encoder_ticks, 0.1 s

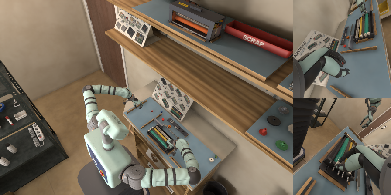R joints 87 62 -98 103 138 -38 -46, 445 -116 68, -5 6 -100, 4 100 6, 0, tips 13 31 105, 14 49 107, 5 37 54. L joints 65 94 -67 114 115 -45 -2, 466 301 151, 0 -1 -100, -71 71 -1, 18, tips 13 -24 105, 18 -55 105, 3 -54 105. Torso joints 248. Base. Camera -93 -564 1418, 40 53 -74, 78 -63 -3
3035,2758,936,3224,3613,1611,1527,0,13,31,105,14,49,107,5,37,54,2790,3116,1285,3347,3355,1535,2022,18,13,-24,105,18,-55,105,3,-54,105,248,0,0,2048

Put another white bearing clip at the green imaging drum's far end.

3033,2758,936,3223,3613,1611,1526,1,13,29,105,14,50,106,5,37,55,2791,3116,1285,3347,3355,1535,2023,18,13,-23,105,18,-55,105,3,-55,104,248,0,0,2048
